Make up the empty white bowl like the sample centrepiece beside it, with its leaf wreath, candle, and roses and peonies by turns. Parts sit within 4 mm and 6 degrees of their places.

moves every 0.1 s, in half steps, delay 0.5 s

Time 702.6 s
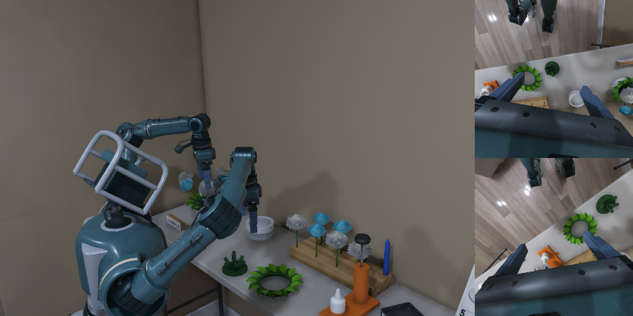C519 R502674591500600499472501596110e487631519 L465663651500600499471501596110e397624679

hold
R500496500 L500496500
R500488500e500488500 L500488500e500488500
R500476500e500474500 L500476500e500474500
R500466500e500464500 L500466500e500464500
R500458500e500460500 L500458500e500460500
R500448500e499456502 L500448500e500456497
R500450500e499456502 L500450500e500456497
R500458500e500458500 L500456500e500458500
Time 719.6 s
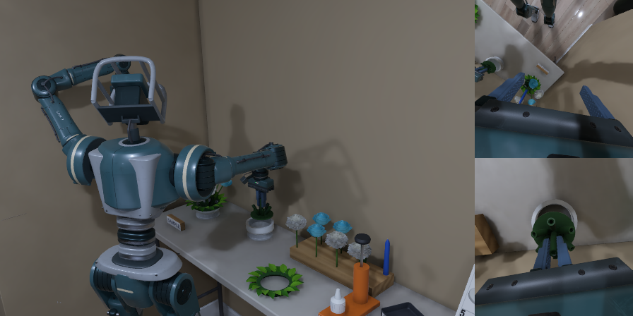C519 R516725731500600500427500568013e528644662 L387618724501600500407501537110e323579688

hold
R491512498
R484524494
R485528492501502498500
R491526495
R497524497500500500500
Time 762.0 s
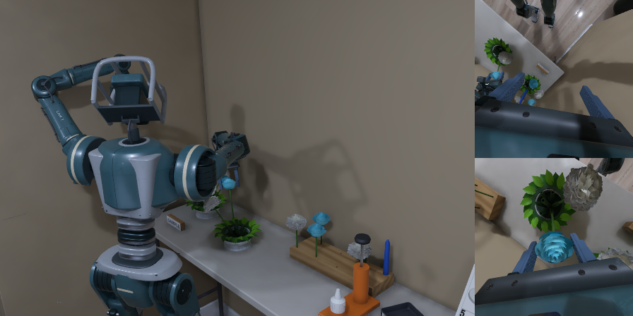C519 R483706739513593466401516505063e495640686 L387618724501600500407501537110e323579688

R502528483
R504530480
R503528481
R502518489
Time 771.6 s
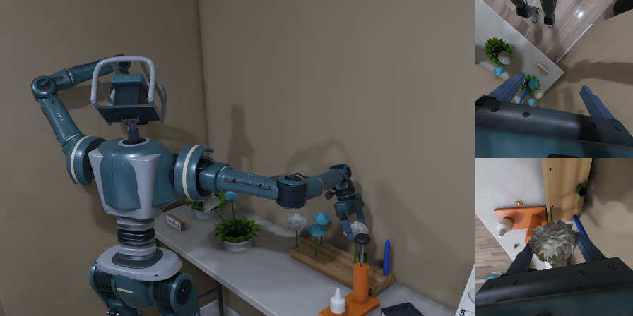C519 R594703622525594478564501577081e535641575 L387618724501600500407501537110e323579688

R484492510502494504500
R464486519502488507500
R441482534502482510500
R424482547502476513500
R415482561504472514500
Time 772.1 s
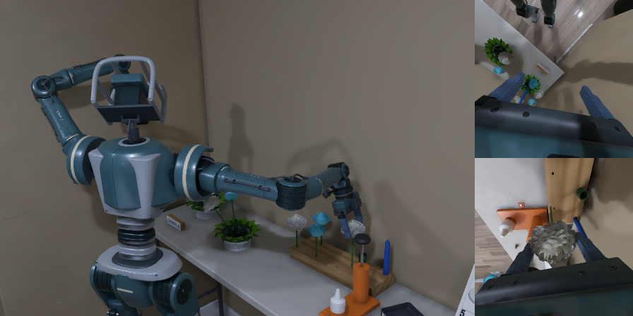C519 R593703623524595479563501578081e535642575 L387618724501600500407501537110e323579688

R412486567502470515500
R414488571501468517500
R417488576502470515500
R420490579501470514500
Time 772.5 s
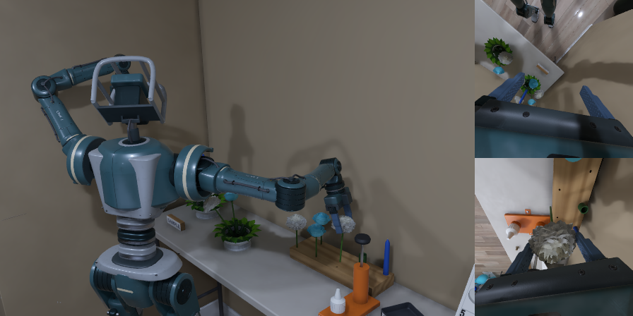C519 R583700629521596483554504584081e534642573 L387618724501600500407501537110e323579688

R423494582501470514500
R426494584501470514500
R429494587499470513500
R432496587499472513500e520478587 Le502500501
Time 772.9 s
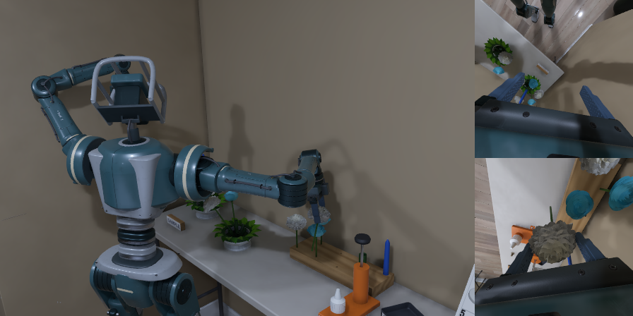C519 R564696644513598488532507594081e536641577 L387618724501600500407501537110e323579688

R435496589499472513500
R439494590501472511500
R438498592499472513500
R442500593499474513500
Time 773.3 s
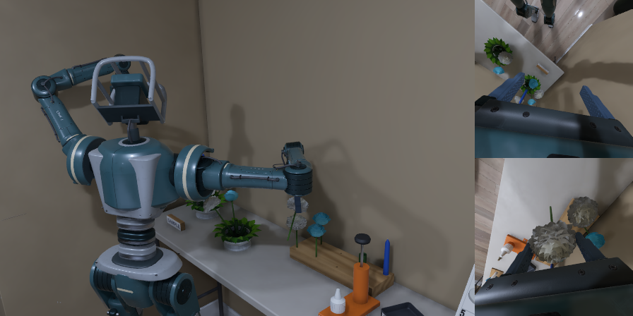C519 R547695662506599491509509599081e542638590 L387618724501600500407501537110e323579688

R444500594499474510500e485488604
R445500596499474510500e477486605
R445500596499476510500e469492605
R447502594499476510500e463504600
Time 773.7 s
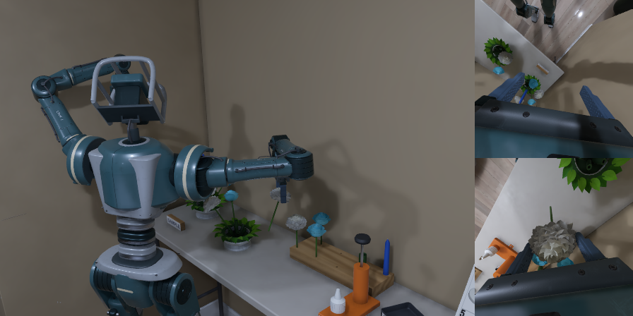C519 R533694682499599490486510599081e545633610 L387618724501600500407501537110e323579688

R449502594499476510500
R452504591498476509500
R454504582499480507500
R466502560499486504500
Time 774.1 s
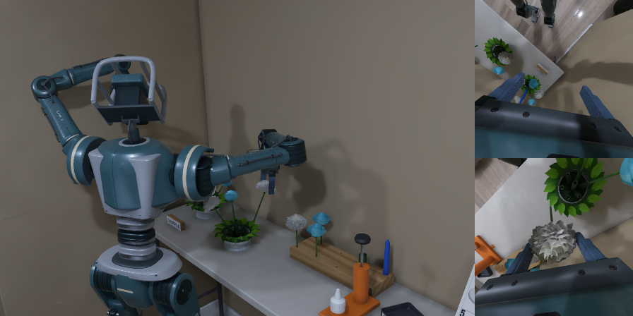C519 R520694703492599487466509594081e542631634 L387618724501600500407501537110e323579688

R478502540500490503500
R491500519
hold
R500500500500500500500
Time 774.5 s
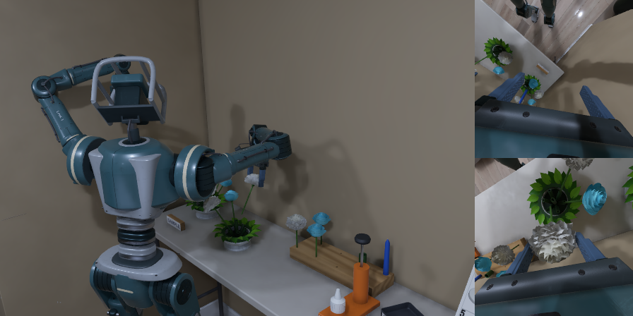C519 R509695723488598484449508586081e532632656 L387618724501600500407501537110e323579688

hold
hold
hold
hold
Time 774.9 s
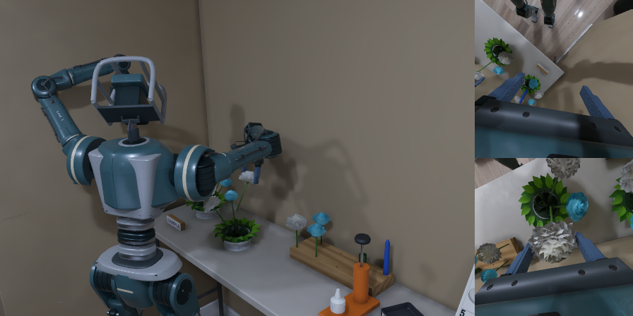C519 R505695731487598483444507582081e524634666 L387618724501600500407501537110e323579688

R511514496
R521530494
R527538494498500499500
R527538494
R522532496
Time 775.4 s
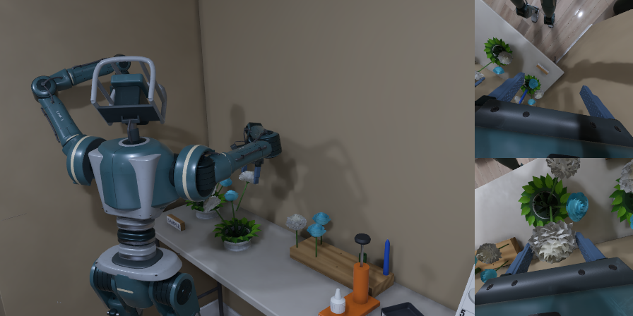C519 R505695731487598482444507582081e524634666 L387618724501600500407501537110e323579688

R515524495
R507520495
R501522496
R500524497
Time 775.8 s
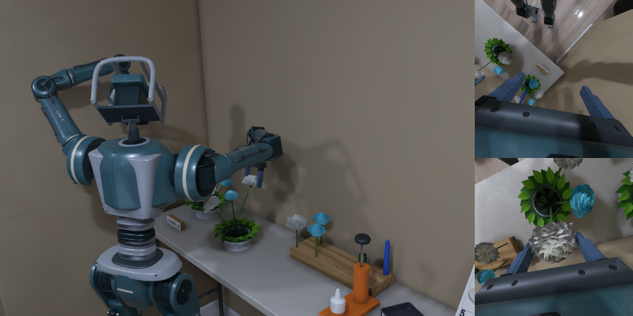C519 R509701730487598482444508582081e525638665 L387618724501600500407501537110e323579688

R498522496
R491524492
R486528488
R485530487
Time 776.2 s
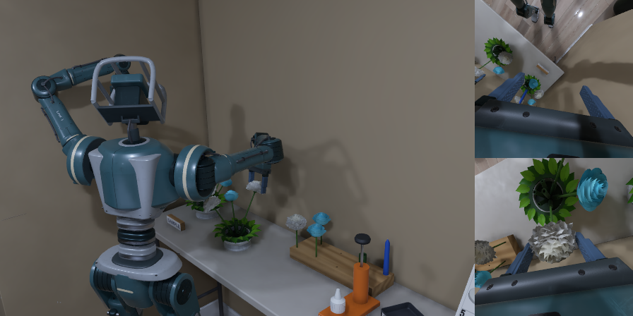C519 R512706729487598482444508582081e525639665 L387618724501600500407501537110e323579688

R485528487
R489516491
hold
hold
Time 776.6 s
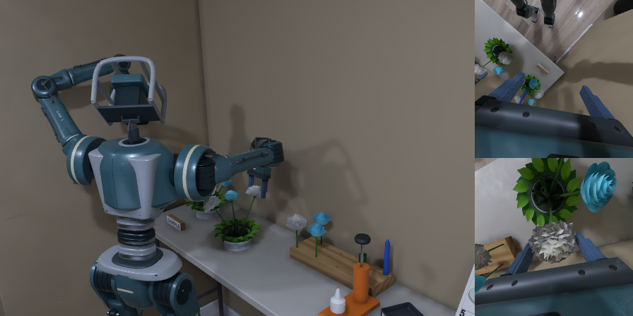C519 R511712727487598482444508582081e526642664 L387618724501600500407501537110e323579688

R497506497500498500513
hold
hold
hold
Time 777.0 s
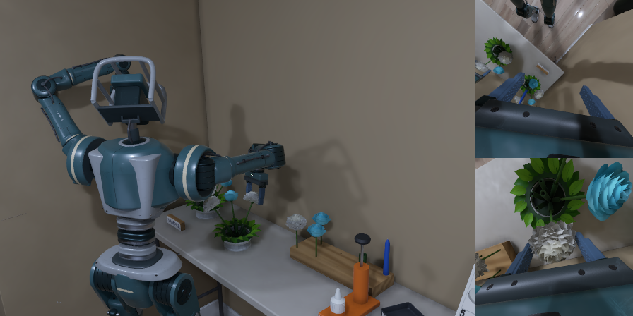C519 R508716725488598482444508582081e527644663 L387618724501600500407501537110e323579688

hold
hold
R503480505
R508458509
R508440512
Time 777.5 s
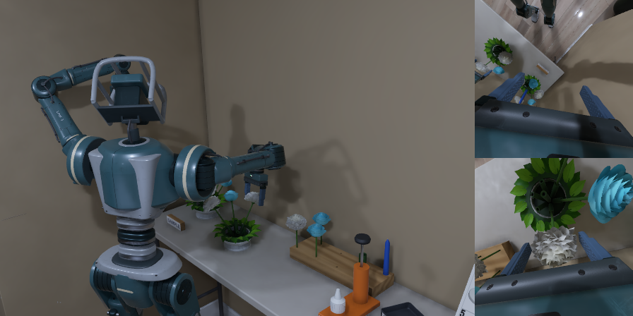C519 R508717725488598482443508582094e527644663 L387618724501600500407501537110e323579688

R512432511e497462503 Le498500499
R527430494501502498500
R542434473504506495500
R559456451507506492500
R571476434509506489500
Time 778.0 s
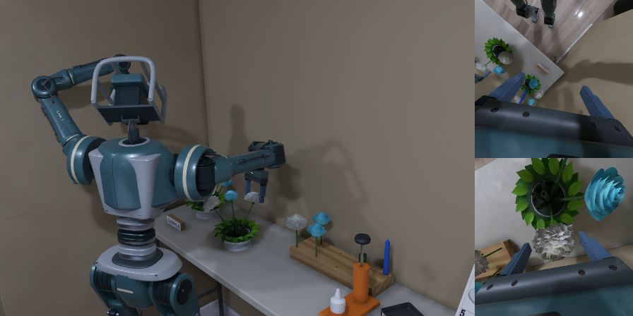C519 R509713726488598482443508582094e527642663 L387618724501600500407501537110e323579688

R573492426509506489500
R573498426509506489500
R573506426509506489500
R570510426508506491460
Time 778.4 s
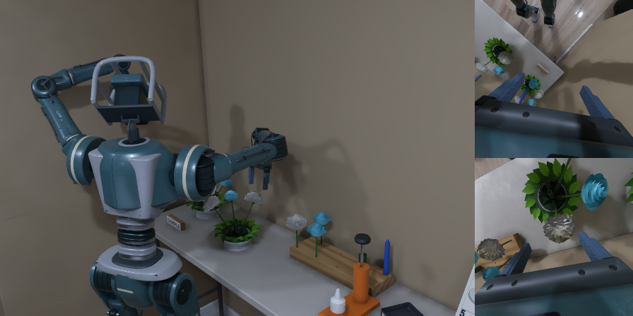C519 R514698725489598484445507583094e530634659 L387618724501600500407501537110e323579688

R572514427508506491460
R573516426508506488460
R573518426508506488500
R573520429508506488500
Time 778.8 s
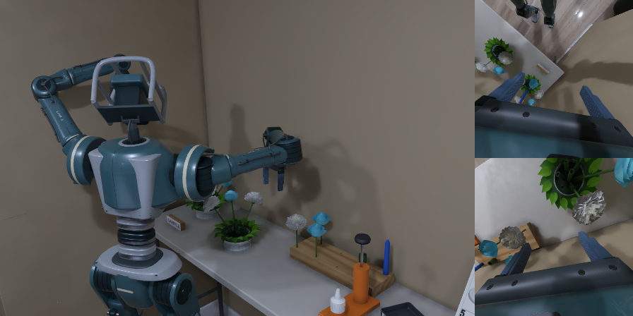C519 R532695707498600493450505586094e542632634 L387618724501600500407501537110e323579688

R575524430508506488461
R575528430506506490500
R574530431506506490500
R572532433508506488500
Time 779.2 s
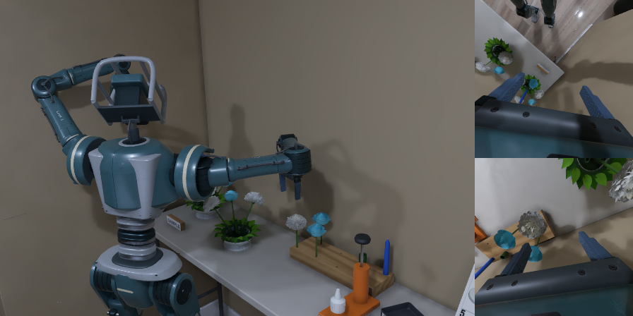C519 R546698693504600499454503589094e545634618 L387618724501600500407501537110e323579688

R574536434508506488500
R577538437505506488500
R574542440505506488500
R574548443505506488500
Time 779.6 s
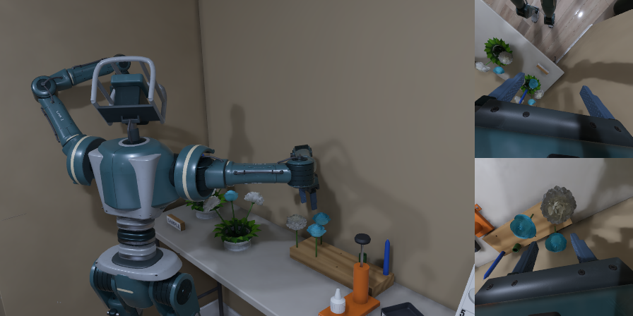C519 R565704675513599505458501591055e544638597 L387618724501600500407501537110e323579688

R570554447504506490500
R568558450502506491500
R558558458502506491500
R546554466501506493500
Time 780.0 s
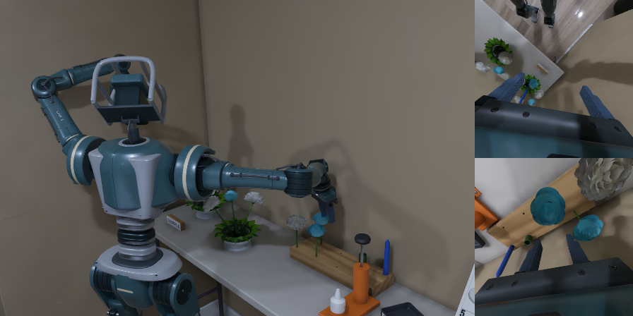C519 R579711662521597509462500593048e541639589 L387618724501600500407501537110e323579688

R528540477
R516524485500502497500
R508512491
R504508495
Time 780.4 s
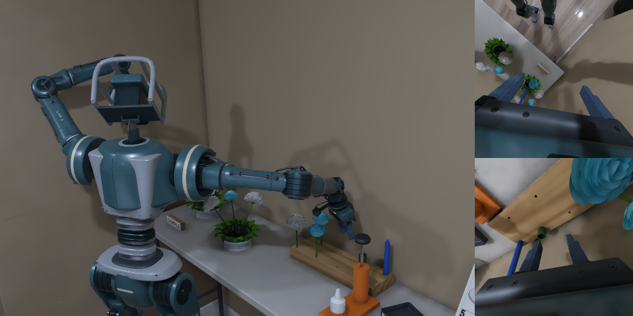C519 R597724649529595511467500594048e541640588 L387618724501600500407501537110e323579688

R501504498
hold
hold
R504516501
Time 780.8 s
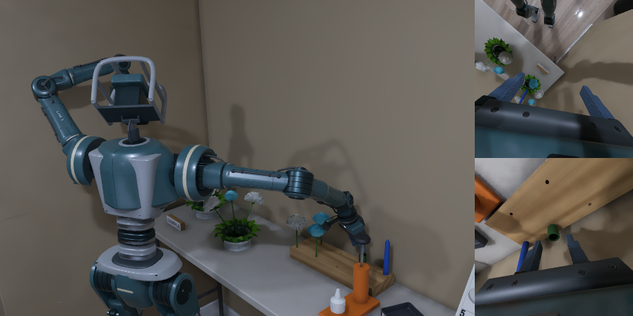C519 R602732645532594510469500595048e542641590 L387618724501600500407501537110e323579688

R509532505500498500500
R512540505
R513542506
R512538505
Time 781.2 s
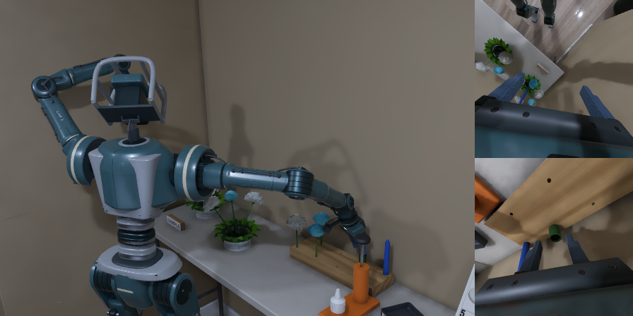C519 R603733644532594510469500595048e542642591 L387618724501600500407501537110e323579688

R510530504
R507518501
hold
hold
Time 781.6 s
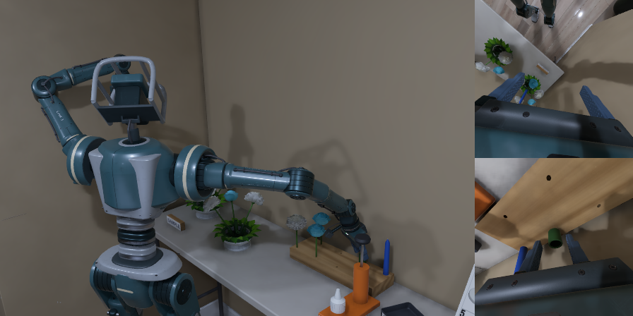C519 R605740645532594510468500595048e543643595 L387618724501600500407501537110e323579688

R500498500501500498460
R500500500500500500460
R500500500500500500460
R500500500500500500467
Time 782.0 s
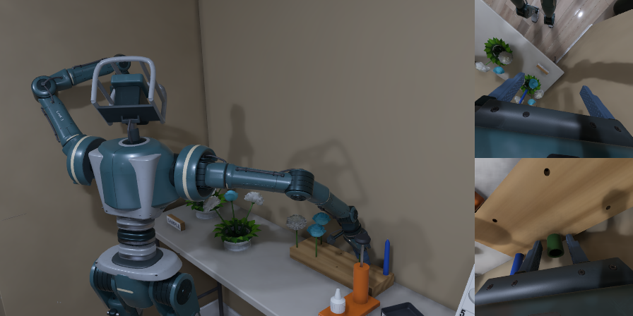C519 R607745646532594510468500595048e544647601 L387618724501600500407501537110e323579688

hold
hold
hold
hold
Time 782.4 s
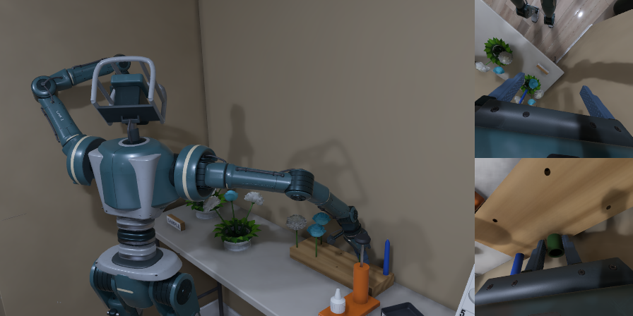C519 R606745646533594511468500595028e544647601 L387618724501600500407501537110e323579688

R500480497
R500460497
R500446497
R500440500
R497434503
R491428508500498500500
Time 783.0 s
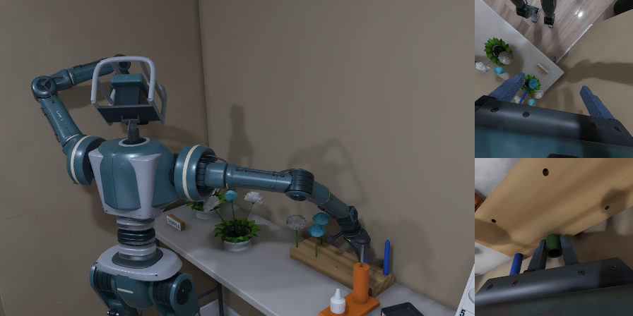C519 R606745646532594511468500595027e544647601 L387618724501600500407501537110e323579688

R473422522500492500500
R457418534500486500500
R445422545500484500500
R435432550500482500500
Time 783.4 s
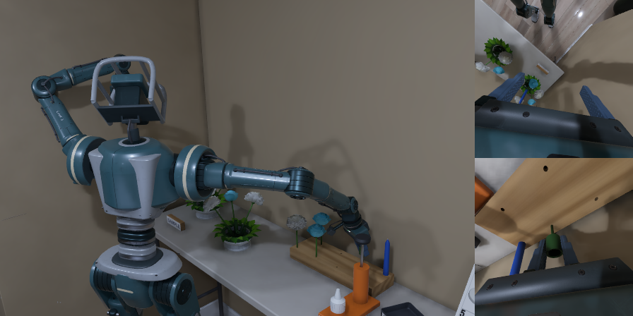C519 R606734645532594511468500595027e543643595 L387618724501600500407501537110e323579688

R430442553500478500500
R426448554500478500500
R420454558500476500500
R416458556500476500500
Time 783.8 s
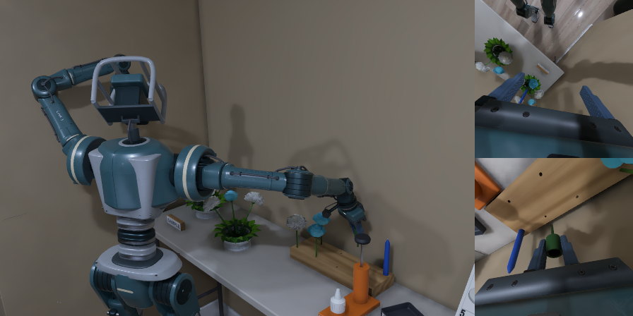C519 R599715651532594513462500592027e540639585 L387618724501600500407501537110e323579688

R414466555499476502500
R411472555499474502500
R409478556500474500500
R407482554500474500500
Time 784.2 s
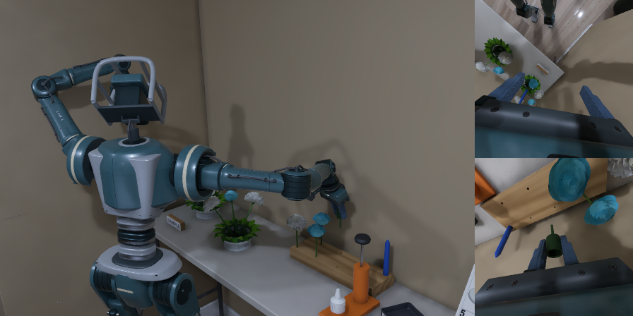C519 R586704661530594517449501586027e539639584 L387618724501600500407501537110e323579688

R406490553502474501500
R405496550502474501500e511494542 Le500500500
R404502549499472502500
R404504549500472500500
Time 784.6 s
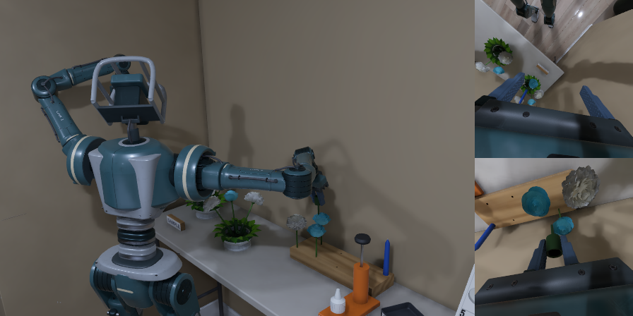C519 R564695675526594523432501573027e541638589 L387618724501600500407501537110e323579688

R402514545500474500500
R402518542502476501500
R402524542500476503500
R403528540499476502500e499502579
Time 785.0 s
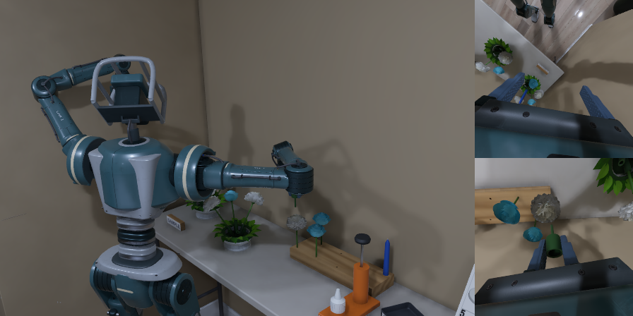C519 R546693685522594527420501560027e543638595 L387618724501600500407501537110e323579688

R403532537500476500500e495502581
R405534536502478501500
R410536533500480503500
R421536529499482502500
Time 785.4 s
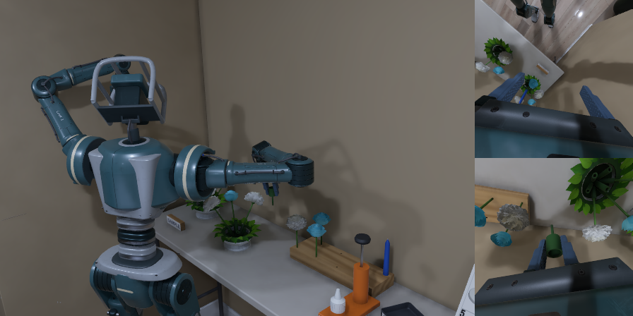C519 R521696696515594532409501541027e545638613 L387618724501600500407501537110e323579688

R441528522500486500500
R460518515500492500500
R481508507502496501500
hold
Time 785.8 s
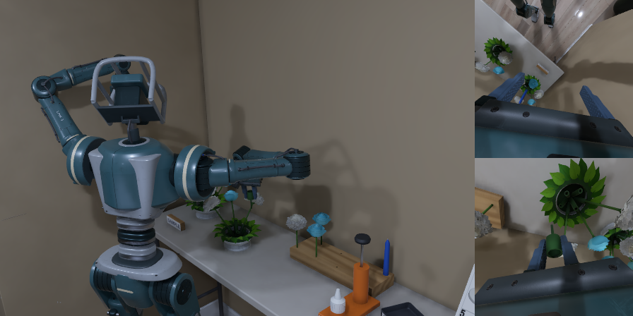C519 R500703704509594533403500524027e543640631 L387618724501600500407501537110e323579688

hold
hold
hold
hold
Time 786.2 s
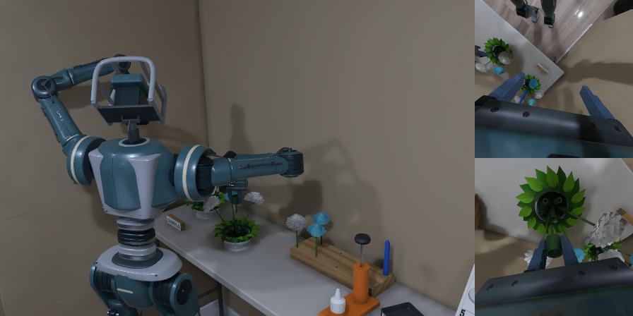C519 R489708708506594533401500516027e540643640 L387618724501600500407501537110e323579688

hold
R501510496503500500500
R498520493507500498500
R497522492507500498500
R497518492505500497500
R500518503
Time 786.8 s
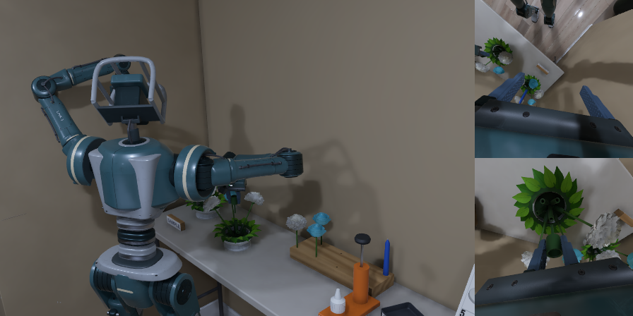C519 R488709709505594534401500515027e540643640 L387618724501600500407501537110e323579688

R504520511
R507522517
R505522515
R502526510
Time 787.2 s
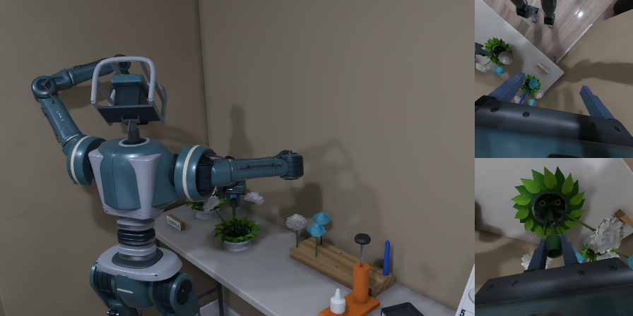C519 R488712707506592538401500515027e540646639 L387618724501600500407501537110e323579688

R499530502
R500534497502500501500
R500532494
R500520497
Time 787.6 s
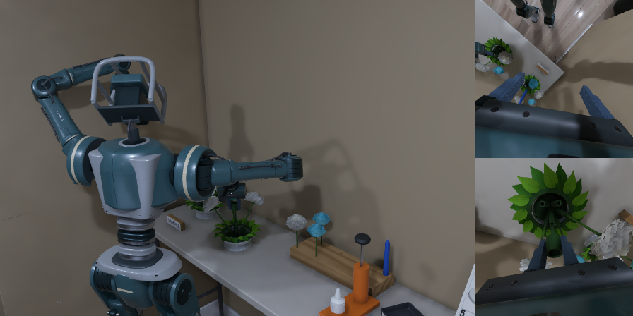C519 R489717710507592539401501515027e540648640 L387618724501600500407501537110e323579688

hold
hold
hold
R500512497500500500500
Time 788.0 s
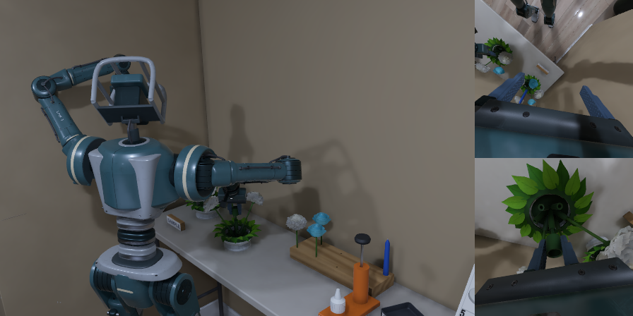C519 R489723710506592539401500515027e539651641 L387618724501600500407501537110e323579688

hold
R501512498500500500517
hold
hold
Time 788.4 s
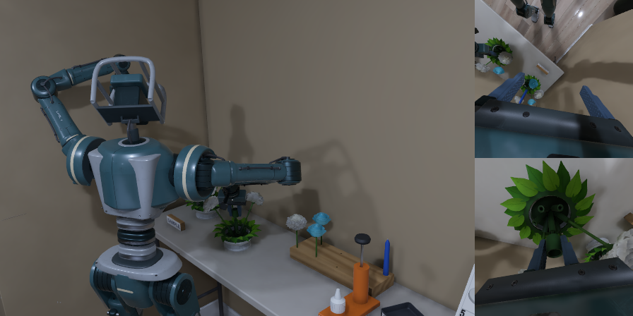C519 R489724710506592539401501515027e539651641 L387618724501600500407501537110e323579688

R498498499
hold
hold
hold
hold
